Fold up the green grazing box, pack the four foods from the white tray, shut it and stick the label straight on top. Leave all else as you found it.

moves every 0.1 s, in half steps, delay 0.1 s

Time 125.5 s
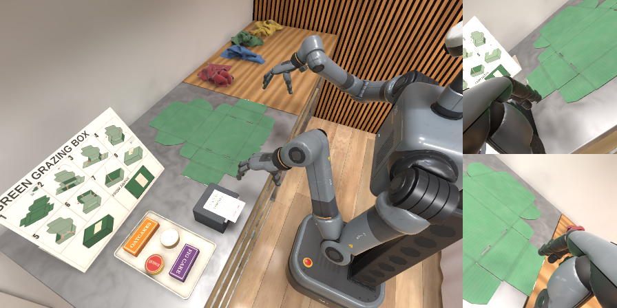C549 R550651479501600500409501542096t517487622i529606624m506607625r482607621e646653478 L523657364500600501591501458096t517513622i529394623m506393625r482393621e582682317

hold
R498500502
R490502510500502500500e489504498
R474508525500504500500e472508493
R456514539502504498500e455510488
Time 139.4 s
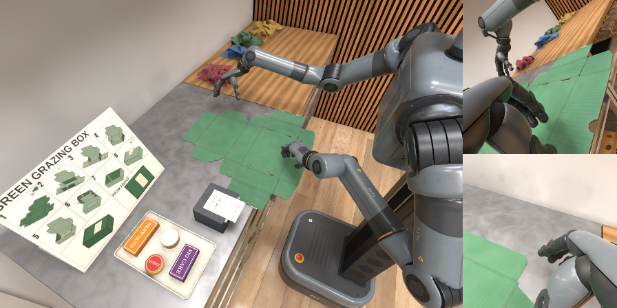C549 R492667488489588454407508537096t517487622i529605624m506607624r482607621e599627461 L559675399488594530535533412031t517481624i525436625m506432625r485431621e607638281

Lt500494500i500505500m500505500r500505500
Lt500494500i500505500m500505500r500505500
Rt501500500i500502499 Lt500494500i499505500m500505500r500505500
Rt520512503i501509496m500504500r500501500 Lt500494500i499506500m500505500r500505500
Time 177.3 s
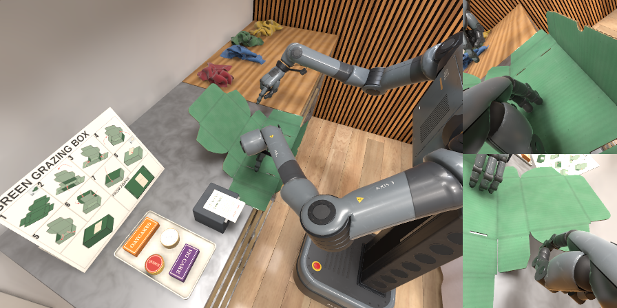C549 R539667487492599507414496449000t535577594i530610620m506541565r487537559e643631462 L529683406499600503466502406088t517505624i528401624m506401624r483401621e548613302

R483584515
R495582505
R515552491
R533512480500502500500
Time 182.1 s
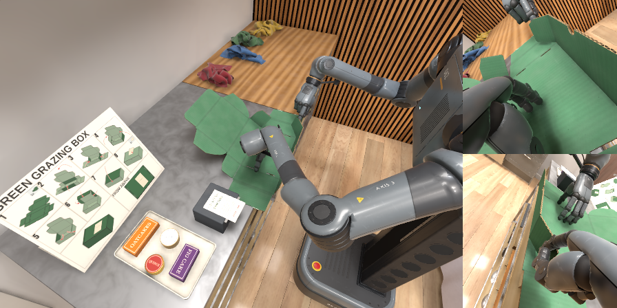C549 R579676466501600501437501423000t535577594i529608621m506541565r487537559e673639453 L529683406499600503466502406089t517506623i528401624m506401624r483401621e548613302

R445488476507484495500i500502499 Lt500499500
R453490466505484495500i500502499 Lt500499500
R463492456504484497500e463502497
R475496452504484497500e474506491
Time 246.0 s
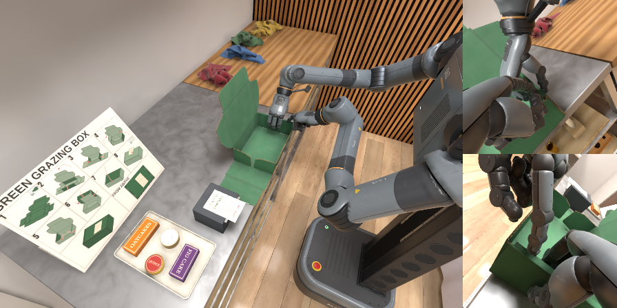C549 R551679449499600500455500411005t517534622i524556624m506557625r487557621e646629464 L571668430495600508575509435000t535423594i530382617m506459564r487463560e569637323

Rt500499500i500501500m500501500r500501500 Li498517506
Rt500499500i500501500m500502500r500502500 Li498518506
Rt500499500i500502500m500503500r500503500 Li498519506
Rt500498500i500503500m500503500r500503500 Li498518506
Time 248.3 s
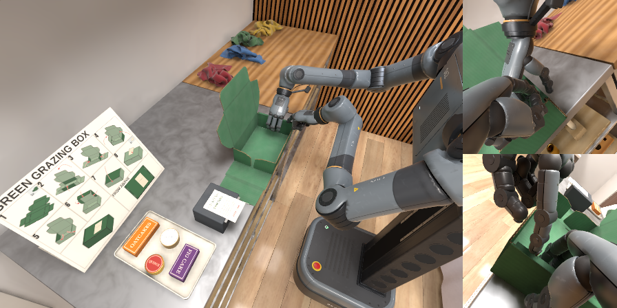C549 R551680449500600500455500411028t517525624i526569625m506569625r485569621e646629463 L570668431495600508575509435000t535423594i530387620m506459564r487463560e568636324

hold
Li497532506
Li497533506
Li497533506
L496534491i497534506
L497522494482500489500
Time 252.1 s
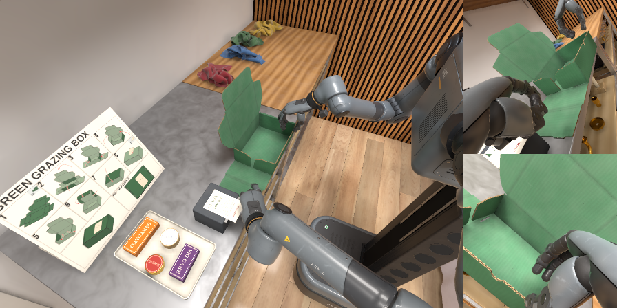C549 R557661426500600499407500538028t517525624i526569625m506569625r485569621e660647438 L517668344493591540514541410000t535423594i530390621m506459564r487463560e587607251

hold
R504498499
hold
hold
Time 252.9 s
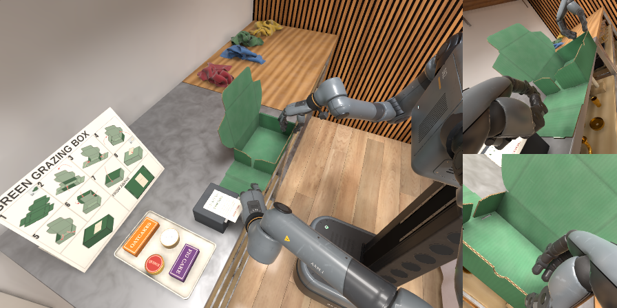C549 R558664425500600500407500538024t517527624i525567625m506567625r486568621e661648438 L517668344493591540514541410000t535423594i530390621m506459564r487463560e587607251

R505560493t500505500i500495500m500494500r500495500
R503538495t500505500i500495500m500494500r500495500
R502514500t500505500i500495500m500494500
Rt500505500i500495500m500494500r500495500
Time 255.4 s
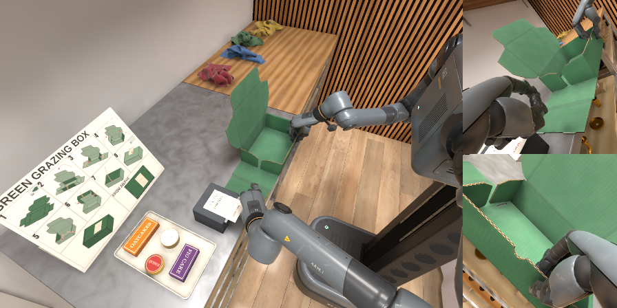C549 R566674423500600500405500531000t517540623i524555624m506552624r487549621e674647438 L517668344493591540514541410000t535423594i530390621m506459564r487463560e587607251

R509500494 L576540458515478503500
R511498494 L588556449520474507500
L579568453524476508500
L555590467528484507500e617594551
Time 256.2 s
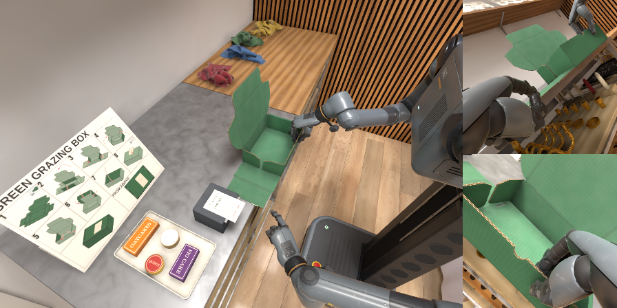C549 R567674422500600500405500531000t517540623i524555624m506552624r487550621e675646438 L536696334476576561528565430000t535423594i530390621m506459564r487463560e623630261

L471550540e459534540
L460516550e458520524
L462486548e465506509
L475454529498502500500e483490485
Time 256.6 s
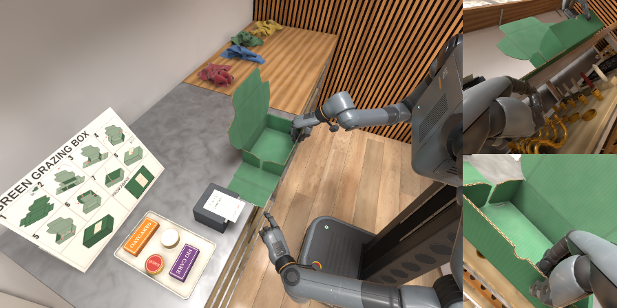C549 R567674422500600500405500531000t517540623i524555624m506552624r487549621e675646438 L531707341475574562528567431000t535423594i530390621m506459564r487463560e616639271

L490434510498504500500e491474465
L494428501496510499500
L492426501491518498500
L494426509489522496500
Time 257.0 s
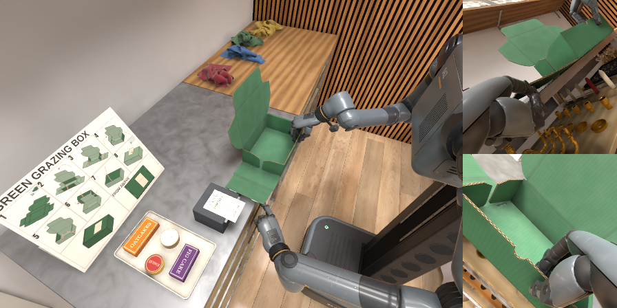C549 R567674422500600500405500531000t517540623i524555624m506552624r487549621e675646438 L527695345478576562525565429000t535423594i529390621m506459564r487463560e612634265

L497428517491522496500
L500428522489522498500e451452468
L503430528487522498500e446450471
L503434536487524498500e440454483
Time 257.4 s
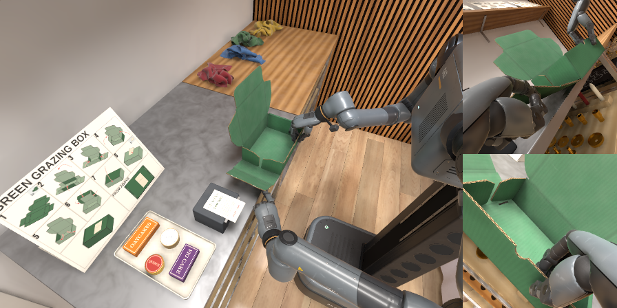C549 R567674422500600500405500531000t517540623i524555624m506552624r487549621e675646437 L527680348490581558514558420000t535423594i529391621m506459564r487463560e603624256

L502440542487526498500i500498499e434460494
L499444549486528501500
L498450555486530501500
L499456559486532501500
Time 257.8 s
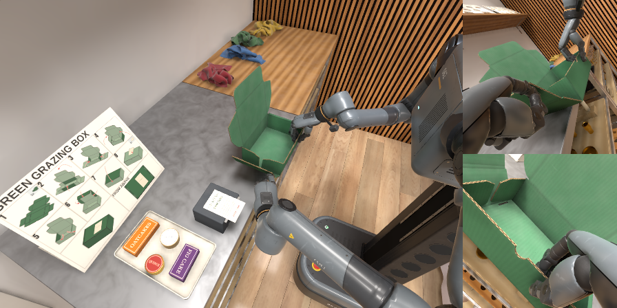C549 R567674422500600500405500531000t517540623i524555624m506552624r487549621e675647437 L528667356501587550499550413000t535423594i529391621m506459564r487463560e588615255

L503464560486532501500i500497499
L505470562484534503500
L506478566487536505500
L505486568491536504500
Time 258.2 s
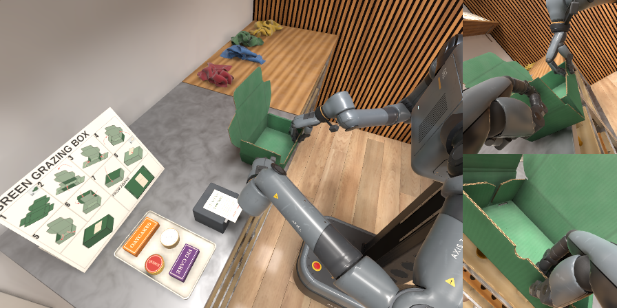C549 R567674422500600500405500531000t517540623i524555624m506552624r487549621e675646437 L529660368510592538476539411000t535423594i530390621m506459564r487463560e572613263

L503494562494534501500
L501498540498522500500
hold
hold
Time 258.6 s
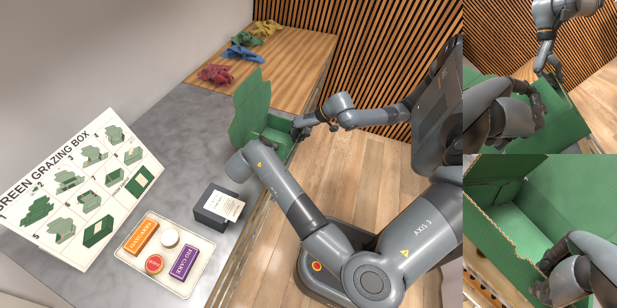C549 R567675422500600500405500531000t517540623i524555624m506552624r487549620e675646438 L530658380517594530455534417000t535423594i530390621m506459564r487463560e561616277

L502498498
Li500501500
L500500502t500507508i500501501m500501505r500500501
Lt497528524i500501502m500500523r501503514
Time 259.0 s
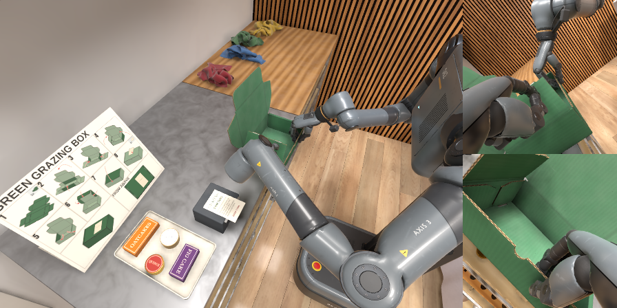C549 R568674422500600500405500531000t517540623i524555624m506552624r487549620e675646438 L530658380517594530455534417000t535423594i529390621m506459564r487463560e561616277

Lt491556530i500503502m500474552r500490545
Lt486572522m500441554r497453560
Lt486557508i500502501m500442535r495435546
Lt489540497m500462509r495441517
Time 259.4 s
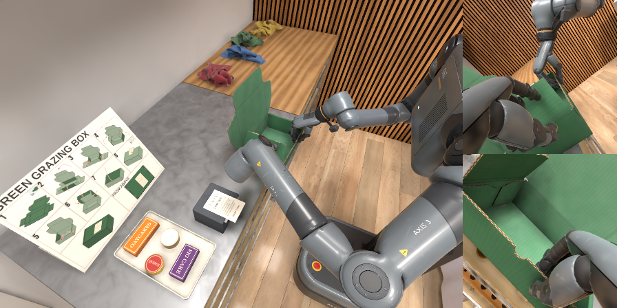C549 R567675422500600500405500531000t517540623i524555624m506552624r487549620e675646438 L530658380517594530455535417039t528472625i529394623m506439616r487455604e561616277

Lt494521495m500480499
Lr499487498
hold
hold
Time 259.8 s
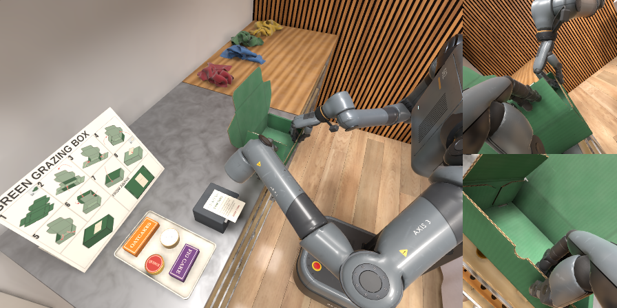C549 R567674422500600500405500531000t517540623i524555624m506552624r487549620e675646437 L530658380517594530455535417096t517512622i529394624m506394624r482395622e561616277

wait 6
Li500499499
hold
hold
hold
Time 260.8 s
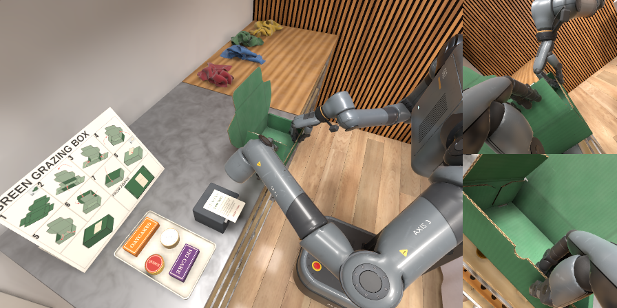C549 R567674422500600500405500531000t517540623i524555624m506552624r487549620e675646437 L530658380517594530455535417096t517513622i529394623m506393624r482394621e561616277

Li500500501
Li500501501
Li500499500
Li500499499
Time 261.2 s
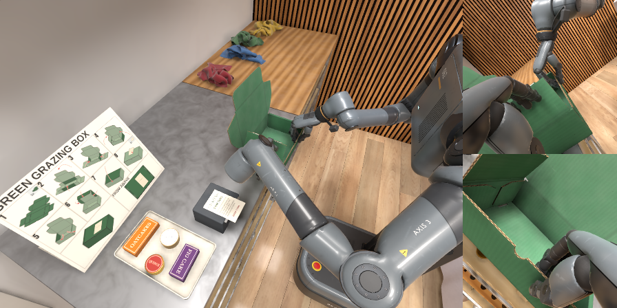C549 R567674422500600500405500531000t517540623i524555624m506552624r487549620e675646438 L530658380517594530455535417096t517513622i529395624m506393624r482394621e561616277

hold
hold
Li500501500
Rt504529486i498481491m500492496 L501500504t500490502i499509503m500504500r500502500
L502500520500502500500t500488502i499511502m500506500r500504500
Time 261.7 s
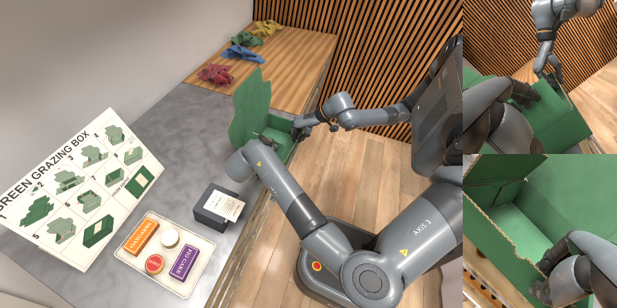C549 R567675422500600500405500531000t517540623i524555624m506552624r487549620e675646438 L530658380517594530455535417096t517513622i529395623m506393624r482394621e561616277

L505502536m500506500
L510510541498502500500t500493500m500506500r500503499
L516518540t500495500i500503499m500506500r500503499
L515524536496500503500t499495500i500504500m500506501r500504500e492506522
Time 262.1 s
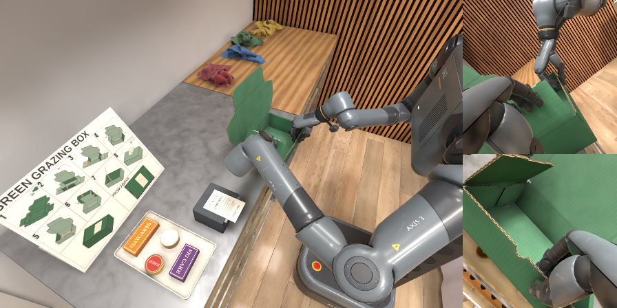C549 R567675422500600501405500531000t517540623i524555624m506552624r487548620e675646438 L531659386517594530454534418081t517501624i528406625m506402624r482398621e559618281

L514526530495500505500t499493500i500504500m500506500r500505500
L508526523493500505500t500494500i499506500m500505500r501506500
L506526519491500506500t500495500m500505500
L503522516491500506500t500495500i500505500m500505500r500505500
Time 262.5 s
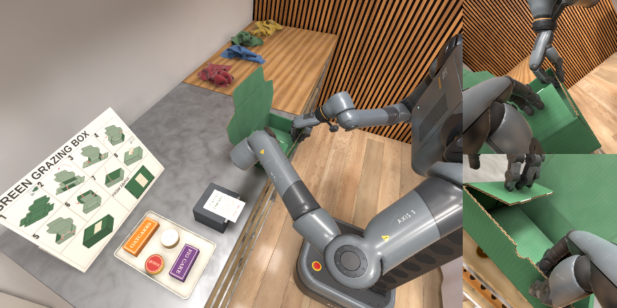C549 R567675422500600500405500531000t517540623i524555625m506552624r487548620e675646437 L534664393515595526453530417066t517493623i527412625m506410624r483405621e557619287

L503518514491498506500t500496500i499505500m500505500r500505500
L502510512t500496500i499505500m500505500r500505500
L502504512t500496500i500505500m500505501r500505500
L502504512i500505500m500505501r500505500
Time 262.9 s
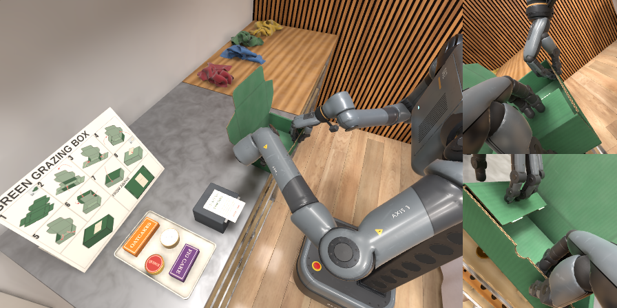C549 R567675422500600500405500531000t517540623i524555625m506552624r487548620e675646437 L534667396512597521453524415056t517489624i527417625m506415624r484410621e556619289

L503504514t500497500i500505500m500505500r500505500
L502502512t500497500i500505500m500505500r500505500
L502502510t500497500i500505500m500505500r500505500
L501504504502500500500t500497500i500505500m500504500r500505500
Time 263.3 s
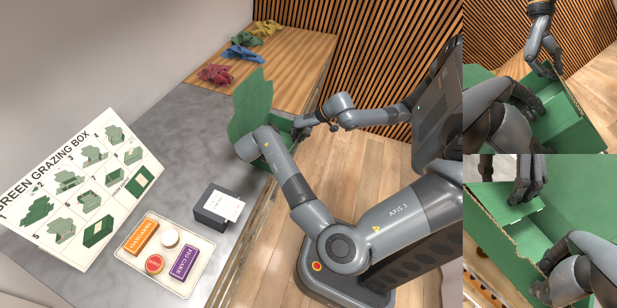C549 R567675422500600500405500531000t517540623i524555625m506552624r487548620e675646437 L535668398512597521453524415045t517485624i526424625m506422624r484417621e556620291

L498504498504500497500t500501500i500505500m500504500r500505500
L495504497504500497500i500505500m500505500r500505500
L495506495i499505500r500505500
L497508492i499505500m500505500r500505500
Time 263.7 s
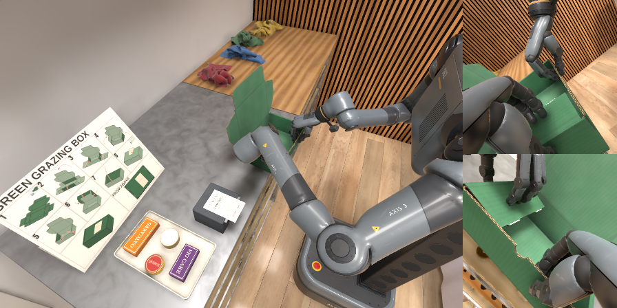C549 R567674422500600500405500531000t517540623i524555625m506552624r487548620e675646437 L534668398513596523453527416043t517486624i526428625m506426624r485422621e556621291

L497510494498500500500i499506500m500505500r500505500
Rt503528486i498480490 L497514494492500503500i499507500m500505500r500505500
L497520494487500506500t500493499i500505498m500502499r501508500
L497524494485500509500t500492499i500504498r501507500
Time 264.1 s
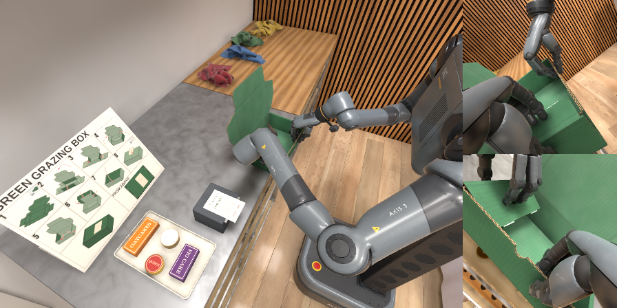C549 R567674422500600500405500531000t517540623i524555625m506552624r487548620e675647437 L534669398512597522453525416040t517486624i525432626m506428625r485428621e556621291

L497524494483500509500
L497522494483500509500t500495500i500505499m500502500r500501500
L497520494485500509500r500501500
L497516494487500506500t500497500i500504500m500502500
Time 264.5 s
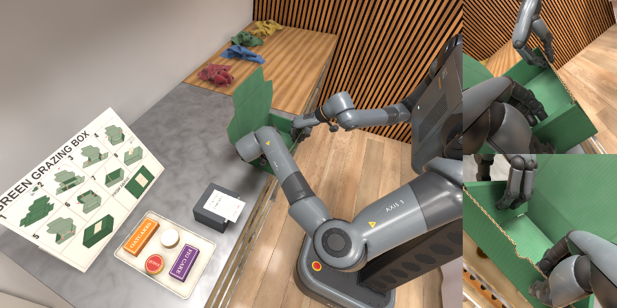C549 R567674422500600500405500531000t517540623i524555624m506552624r487548620e675647437 L533674397506599511452513413030t517478623i525434624m506430624r486434621e555620293

L497512494487500506500t500497500i500504500m500502500
L497510494489500506500t500496500i500505500m500503500
L497508494491500506500t500495499i499506499m500503500r500501500
L497506492t500494499i499508499m500504500
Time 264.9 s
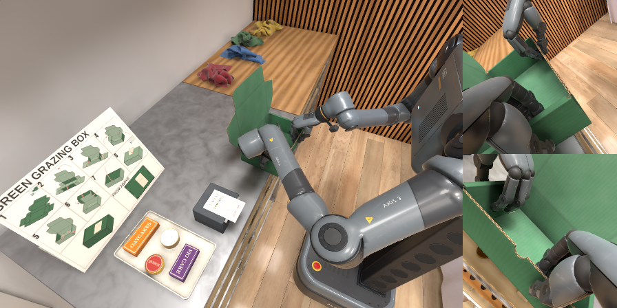C549 R567675422500600500405500531000t517540623i524555624m506552624r487548620e675647437 L533676396502600503451503413024t517475623i525436624m506433624r486434621e554619295

L494506489t501495499i499508498r500502500
R500500502 Lt501495499i499509498m500503499
L494506489m500504499r500502499
Lt500495498i499510497r500503499
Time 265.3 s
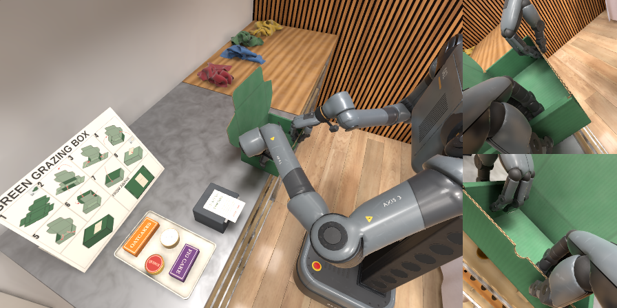C549 R567674422500600500405500531000t517540623i524555624m506552624r487548620e675647437 L533676395501600501451501413019t517470622i525436625m506434625r486435621e553618295

Rt502528487 L492506491t500494499i499511497
Lt500493498m500504498r500502500
Lt501492498i499512496
Lt501491497i499513496m500505498
Lr500503499
Lt501490497i499514496
L492504491508500497500t501489497
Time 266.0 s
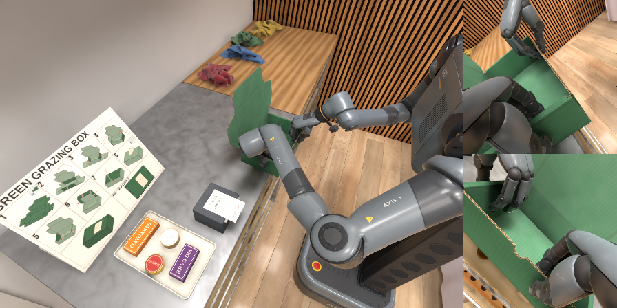C549 R567674422500600500405500530000t517541623i524555625m506552625r487549620e675647437 L533676395501600501451501413017t517469622i525436625m506435624r486436621e553618294

L492500491519500490500t501488496i499515495m500506498
L492498489522498488500t501487496r500503499
L490496488522498488500t501486496i499516495
L490496492515500493500t501483495i498520493m500509497r500504499
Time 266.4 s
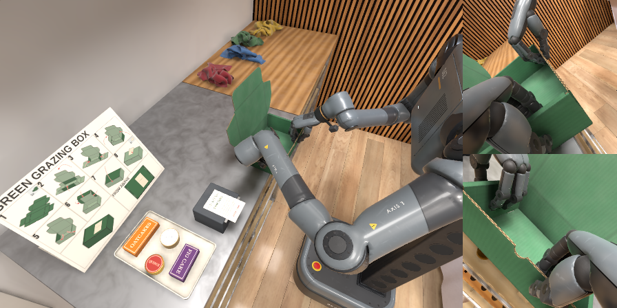C549 R567674422500600500405500530000t517540623i524555624m506552625r487549620e675647437 L533676394508599514452516414016t517468621i525436625m506435624r486436621e556620292

L493496495504500499500i498521493m500510497
L496500499491498506500t501483494i498522492
L496504501482498512500t501482494i498522492m500510496r500505498
L496506501476500515500t502481493m500510496
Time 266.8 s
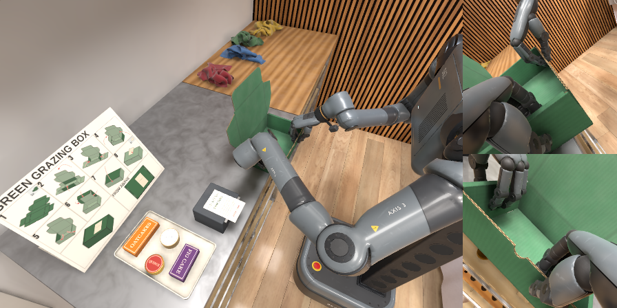C549 R567674422500600500405500530000t517541623i524555624m506552625r487549620e675647437 L532676394508599513452516414015t517468622i525437626m506436625r486436621e556621291

L496506499476500515500t502479492i498522491e481480516
L493508497483498509500t502477491i498522491r500503499
hold
Rt501527487i498479490 L493508493496500503500t502475490i498522491r500502500
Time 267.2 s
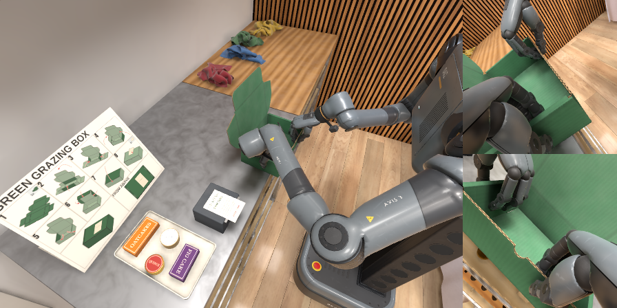C549 R567675422500600500405500530000t517541623i524556625m506553625r487549620e675646437 L533676395501600501451502413015t517469622i525438625m506437624r486437620e553617294

hold
L493506493500500500500
L493502493509500494500
L492496491520500488500
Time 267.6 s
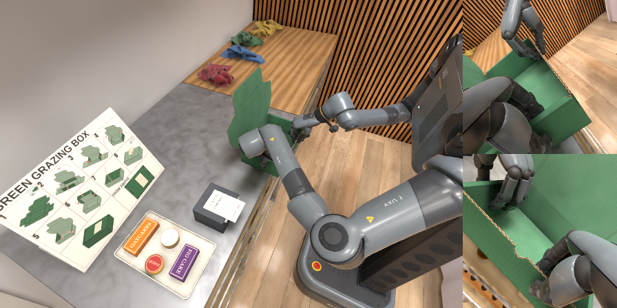C549 R567675422500600500405500530000t517541623i524556625m506553625r487549620e675646437 L533676395502600503451503413015t517469622i525438625m506437624r486437620e553617294

L492492489526500487500
L492492489528500487500
L492494491526500485500t502478491r500504499
L492494491524500485500
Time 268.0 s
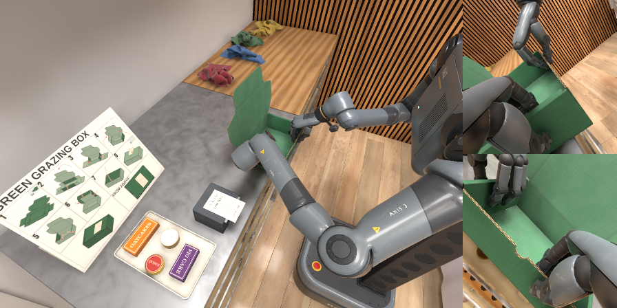C549 R567674422500600500405500530000t517541623i524555625m506552625r487549620e675646437 L532675394512597521452524416010t517465621i525439625m506438624r486437621e557620290

L493496493515500491500
Lt502480493i498522491m500510497
L496498499502500500500i498521491r500503499
hold
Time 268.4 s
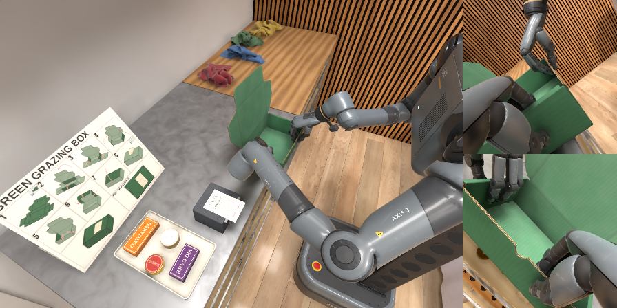C549 R567674422500600500405500531000t517541623i524555625m506552625r487549621e675646437 L532675393517594529453534418004t517462620i524442625m506441624r486439620e559623289

Lr500504499
Lt503481492
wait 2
Rt500514495i499489496m500495498r500498499 L500496502491500506500
R502494502t500501500i500499500m500499500r500499500 L503496506482500512500
R502454502t500499500i500501500m500501500r500501500 L501496506476500515500
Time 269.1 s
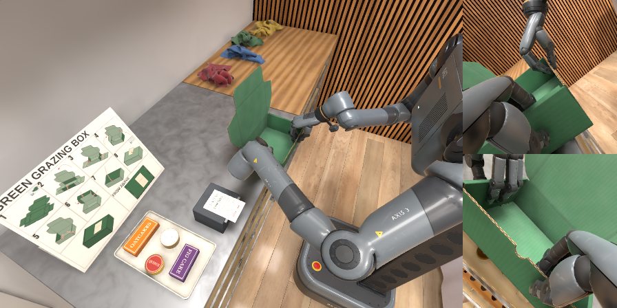C549 R567674422500600500405500531000t517540623i524556625m506553625r487549621e675646438 L532675393515596525452529417004t517462621i524443625m506442624r486440621e558621290

R497416494500498500500t500499500i500502500m500502500r500502500e464502513 L501500506473500517500
R475414466500494500500t499499499i500502499m500502499r500503500e432506506 L503502506471500518500
R450436438500488500500t500498499i500502499m500503499r500503500 L505504505474502515500
R436452420500486498500t500492500i501508500m500510500r499513501 L503502504483502509500t503477490i499517493m500505498
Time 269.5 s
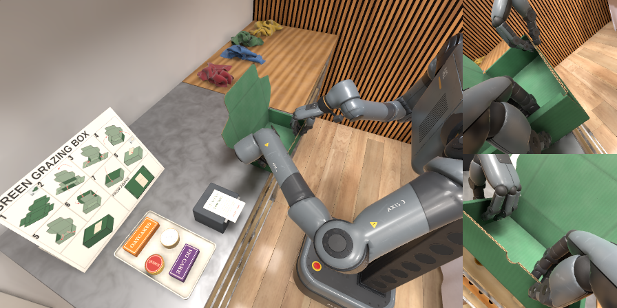C549 R565661419499600500404499529002t517538624i524558625m506554625r487551621e668647439 L532675394504600507451508413004t517465622i524445624m506444623r486442620e554618292

R438462420500486498500t500488500i501511500m500513500r499512500 L496500503494500503500
R462478448500490500500i501508500r499508499 L483498509500496500500
R487492482t500494500r499508500 L469498518500494500500
L462498523500492502500
